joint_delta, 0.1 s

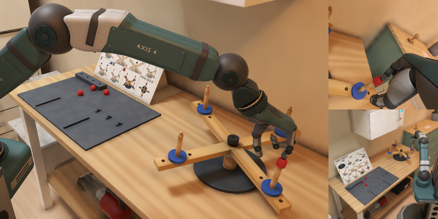R joints 89 41 66 33 0, 82 -720 192, 0 -4 -100, 1 -100 4, 25, tips 15 20 125, 14 76 125, 6 44 74. Torso joints 474. Base. Camera -559 -531 655, 87 9 -49, 11 -99 1

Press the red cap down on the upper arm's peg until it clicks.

R500516490514499499t500500500i501497501m500500500 T499 B500500500
